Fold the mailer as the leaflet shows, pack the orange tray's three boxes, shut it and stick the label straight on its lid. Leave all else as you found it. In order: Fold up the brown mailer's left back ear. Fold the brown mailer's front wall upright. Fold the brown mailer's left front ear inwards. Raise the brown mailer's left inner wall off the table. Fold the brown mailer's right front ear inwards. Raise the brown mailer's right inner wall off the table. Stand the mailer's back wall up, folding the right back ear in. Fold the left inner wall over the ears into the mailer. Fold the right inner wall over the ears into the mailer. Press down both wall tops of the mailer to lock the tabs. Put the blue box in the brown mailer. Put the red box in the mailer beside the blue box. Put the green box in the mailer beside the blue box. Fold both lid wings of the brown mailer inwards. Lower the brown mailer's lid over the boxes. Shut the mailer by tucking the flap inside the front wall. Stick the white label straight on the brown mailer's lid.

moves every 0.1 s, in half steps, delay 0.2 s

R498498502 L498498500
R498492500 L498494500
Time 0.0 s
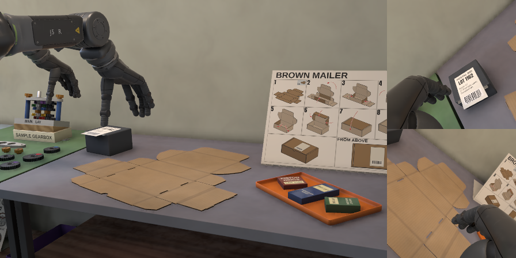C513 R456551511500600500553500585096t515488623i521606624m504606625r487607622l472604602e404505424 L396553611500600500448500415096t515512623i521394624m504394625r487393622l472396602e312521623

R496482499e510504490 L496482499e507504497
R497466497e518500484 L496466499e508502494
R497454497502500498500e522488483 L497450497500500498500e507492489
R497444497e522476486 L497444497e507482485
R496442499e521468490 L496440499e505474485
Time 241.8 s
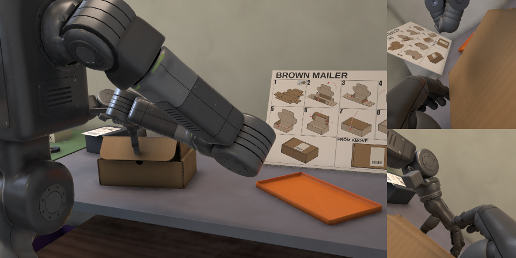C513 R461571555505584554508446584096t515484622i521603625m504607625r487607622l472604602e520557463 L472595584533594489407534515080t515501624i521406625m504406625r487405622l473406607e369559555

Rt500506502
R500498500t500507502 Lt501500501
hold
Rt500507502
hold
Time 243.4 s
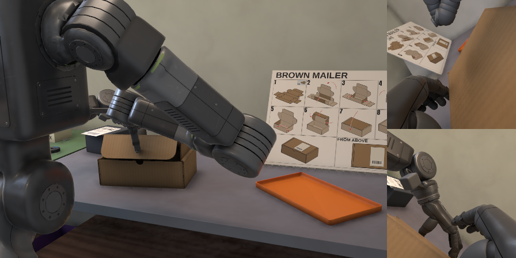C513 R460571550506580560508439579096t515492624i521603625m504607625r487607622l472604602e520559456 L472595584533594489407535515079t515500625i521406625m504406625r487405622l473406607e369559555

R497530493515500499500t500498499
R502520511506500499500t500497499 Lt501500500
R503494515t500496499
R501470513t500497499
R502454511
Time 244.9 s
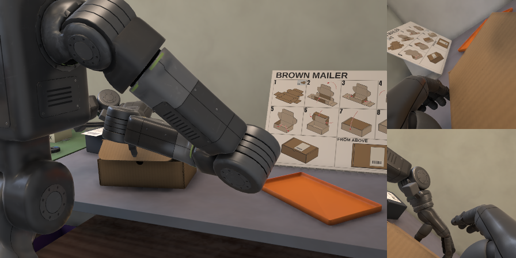C513 R459570544506572569506431572096t515488623i521603625m504607625r487607622l472604602e520560449 L472595584533594489407535515079t516500624i521406625m504406625r487405622l473406607e369559555

R505528524
R505510530
R505502524 L498498500
R503480515
R501458513
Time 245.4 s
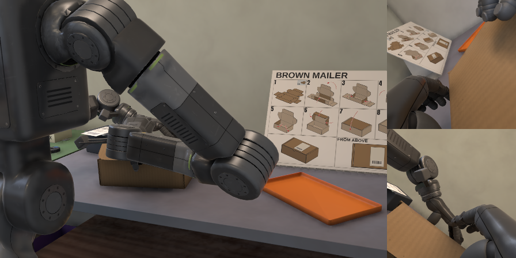C513 R460579546506572569506431572096t515488623i521603625m504607625r487607622l472604602e519562446 L472595584533594489407535515080t515501624i521406625m504406625r487405622l473406607e369559555

R501442513t501501500e512484529
R503442515
R502460511
hold
hold
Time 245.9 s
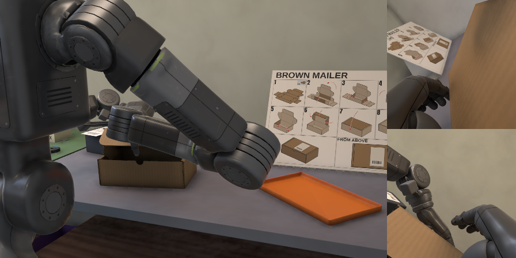C513 R461568550506572569506431572096t516487623i521603625m504607625r487607622l472604602e520559452 L472595584533594489407534515079t515501624i521406625m504406625r487405622l473406607e369559555

R498498498t499502501
hold
hold
hold
Rt500503501 Lt501500500
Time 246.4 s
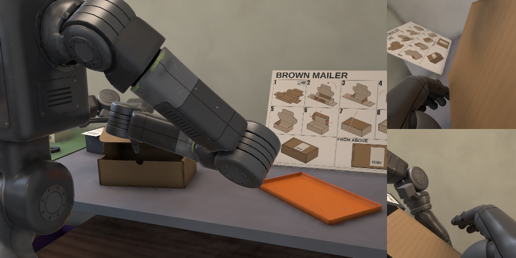C513 R460567550506572569506431572096t515487623i521604625m504607625r487607622l472604602e521559453 L472595584533594489407534515079t515501624i521406625m504406625r487405622l473406607e369559555

R498498498
R496496481496492499500
R492494463494486501500
R493484468490482500500t500501500
R495474485485482501500t500499500
R500466500484482498500
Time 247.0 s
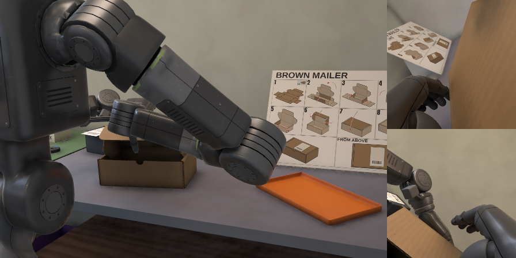C513 R460567545502574567502433574096t515489624i521604625m504607625r487607622l472604602e523557450 L472595584533594489407535515079t515501624i521406625m504406625r487405622l473406607e369559555

R501468504484482498500
R503478513486482499500t500499500
R505488524486484499500e528448529
R505496530484484498500
R506496528484486498500
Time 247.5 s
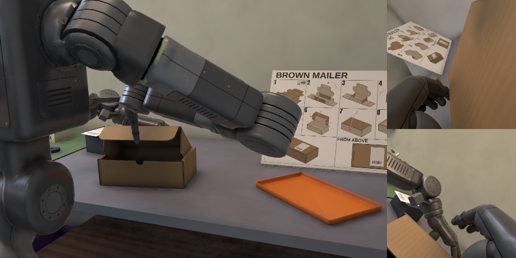C513 R460561546493582557489443581096t515488623i521604625m504607625r487607622l472604602e530546454 L472595584533594489407534515080t515501624i521406625m504406625r487405622l473406607e369559555

R504498519490490500500
hold
hold
hold
hold
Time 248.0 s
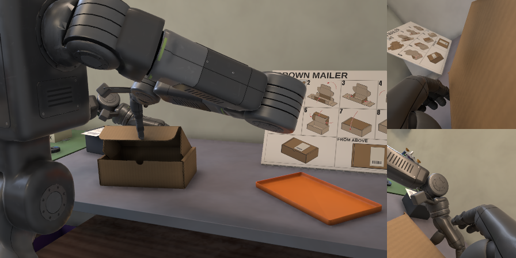C513 R461561551489587549482450585096t515488623i521604625m504607625r487607622l472604602e534538459 L472595584533594489407534515080t515501624i521406625m504406625r487405622l473406607e369559555

R498506508497498497500
R498516516493496496500
R499526522490492498500
R499532524490490498500
R500530527490490498500
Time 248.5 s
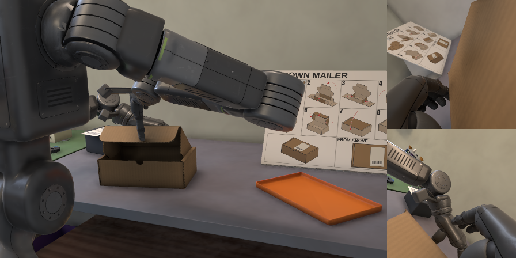C513 R461564553489589545479454586096t516486622i521604625m504607625r487607622l472604602e534537462 L472595584533594489407534515079t515501624i521406625m504406625r487405622l473406607e369559555

R501526531490490498500t499503501 Lt499500500
R501520533493490496500
R501516531493490496500t499504501
R501510521t498506502 Lt501500500
R500502510t498507502
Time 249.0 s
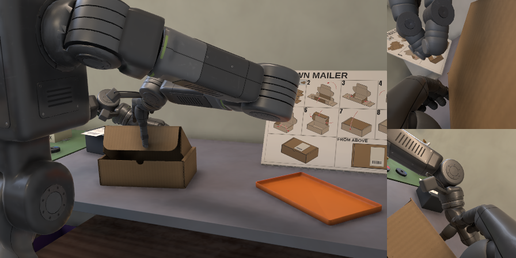C513 R461571559488592537472461588096t516484622i521604625m504607625r487607622l472604602e533534467 L472595584533594489407534515080t514501624i521406625m504406625r487405622l473406607e369559555

Rt497508502
Rt497508502
Lt502500500
Rt498507502
Rt498507502
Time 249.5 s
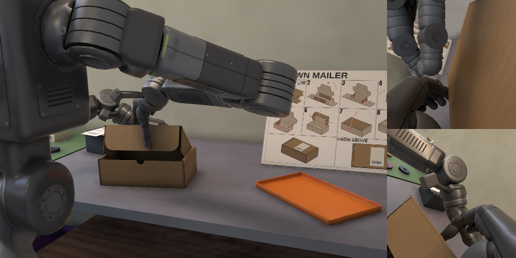C513 R461572561488593535470463588096t515486622i521604625m504607625r487607622l472604602e533533470 L472595584533594489407534515080t514501624i521406625m504406625r487405622l473406607e369559555

Rt498508502
hold
Lt502500500
hold
hold
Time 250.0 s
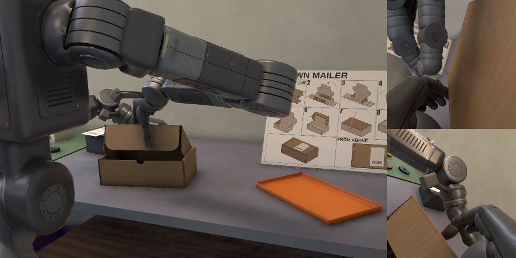C513 R461572561488593535470463588096t515488623i521604625m504607625r487607622l472604602e533533470 L472595584533594489407534515079t514500624i521406625m504406625r487405622l473406607e369559555

Lt502501500
hold
hold
Rt500506502 Lt503501500
Rt500506501
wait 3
Rt500503501
Rt500503500
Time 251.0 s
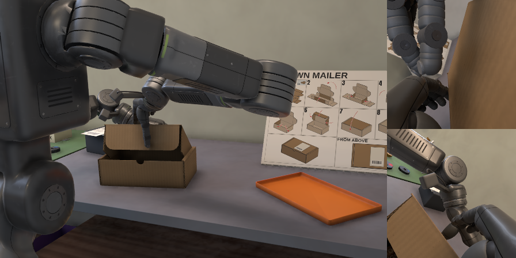C513 R461572561488593535470463588096t515489623i521604625m504607625r487607622l472604602e533533470 L472595584533594489407534515080t515501624i521406625m504406625r487405622l473406607e369559555

Rt500503500
Lt502500500i500499500
hold
Rt500504501
hold
hold
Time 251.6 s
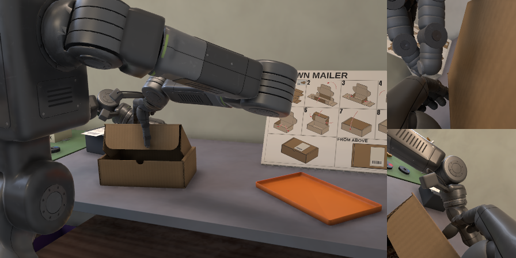C513 R461572561488593535470463588096t515489622i521604625m504607625r487607622l472604602e533533470 L472595584533594489407534515080t515502625i521406625m504406625r487405622l473406607e369559555

hold
hold
Li500501500
Rt500504501 Lt502500501
hold
hold
Lt502498500
hold
Li500499500
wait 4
R490512498493488496500 Li501500500
R484524498487474495500
R482532496485468493500
R481532492487470493500e500450535
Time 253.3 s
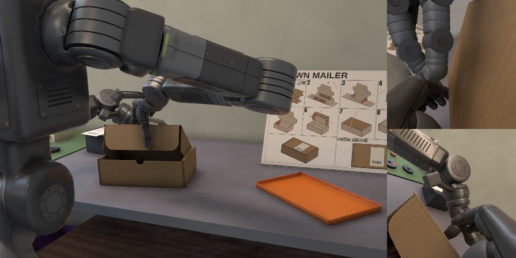C513 R460574561487595530462468587096t515489623i521604625m504607625r487607622l472604602e533529472 L472595584533594489407534515080t515501624i521405625m504406625r487405622l473406607e369559555

R482530488489472493500e499454533
R484524488491478496500e496464528
R487516485491486496500e496478520 Li500501500
R490508481491494494500e497488512
R491504484
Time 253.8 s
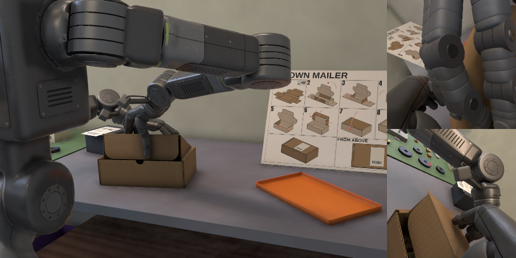C513 R457580559487597518444477580096t517489623i519606624m504607625r487607622l472604602e533520479 L472595584533594489407534515080t515501624i521406625m504406625r487405622l473406607e369559555

Lt501499500
Rt497503501i503498501 Li500499500
Ri504498501 Lt499500500
Rt496504501i504497502
Rt496503500i504496502
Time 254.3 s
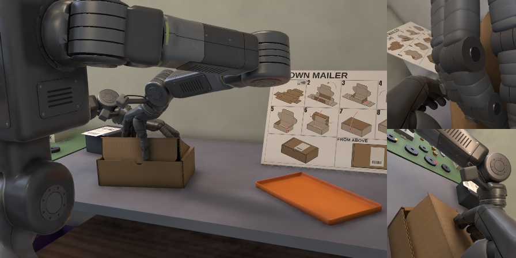C513 R457581557489598516444480580096t517489623i519608623m504607625r487607622l472604602e533520479 L472595584533594489407535515079t516500624i521406625m504406625r487405622l473406607e369559555

Rt496503500
Rt496503500i504495502
Ri504494502
hold
Rt496503501i503493503
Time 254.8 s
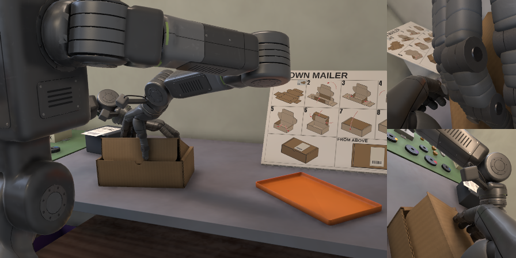C513 R456581557489598516444480580096t516490623i521609623m504607625r487607622l472604602e533520479 L472595584533594489407535515079t515500624i521406625m504406625r487405622l473406607e369559555

Rt495503500
Ri502493503
Ri502492503
hold
hold
hold
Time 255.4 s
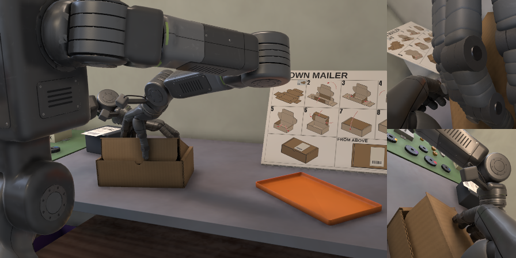C513 R456581557489598516444480580096t515490623i521607624m504607625r487607622l472604602e533520479 L472595584533594489407535515079t515500624i521406625m504406625r487405622l473406607e369559555

Ri502492503
hold
hold
hold
hold
Ri502491503
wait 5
Ri501491503
hold
hold
hold
hold
Li500499499
Rt497503501
Ri502490503
hold
Rt497504500
Li500500501
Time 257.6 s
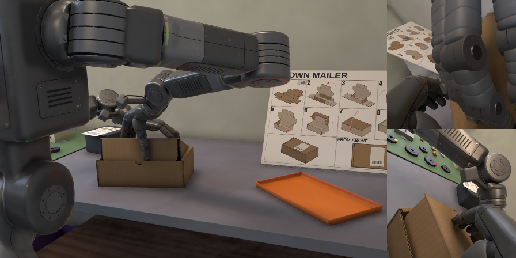C513 R456581557488598516444480580096t515489623i521605624m504607625r487607622l472604602e533520479 L472595584533594489407535515080t515500624i521405625m504406625r487405622l473406607e369559555

Ri501491503
R497504495495502497500i501491503
R492510492489512493500i501491503
R488514489484516488500 L492486508500498500500i500501500
R488514489482514488500t499502500 L475462527500492500500
R492514490482508488500t502498501i500495502 L459436538502490500500
R495516493482502490500t502496501 L446420529502492500500
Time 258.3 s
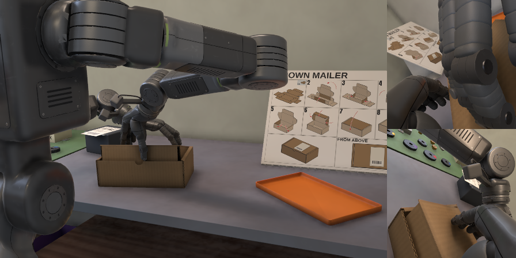C513 R455583556492599512449486585096t513492622i522603625m504607625r487607622l472604602e531522481 L472594584533594489407534515080t515500624i521405625m504406625r487405622l473406607e369559555

R497514493486500491500t502496500i500497501 L442414511
R499508496i500501500 L439410505
Ri500503499m500498501 L451426501
Ri500504499m500497501 L473458500
Ri500505498m501496501 L492486498
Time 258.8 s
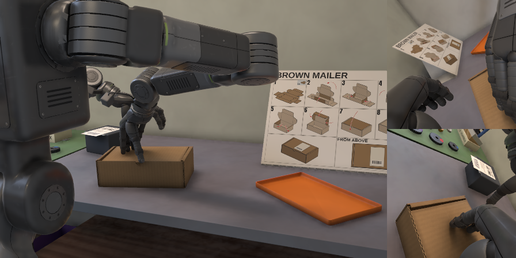C513 R455585554500600501451499587096t515487623i522599626m504609625r487607622l472604602e528520487 L459576590534594492407534510079t515500624i521406625m504406625r487405622l473406607e357554560

Ri500506498m501495501
L500498500
R501502496t500506502i500501500m500494501r500498500l500499501 L498496500t500498500i500502500m500502500r500502500l500503501
R515478497498494500500t500511502i500494500m500490501r500492500l500495503 L482484506501494496500t500493500i500507500m500508500r500507500l500508502e478494499
R533450499498488500500t500514501i500489500m500486501r500489500l500492505 L464472512500486490500t500488500i500512500m500512500r500512500l500512501e452496493
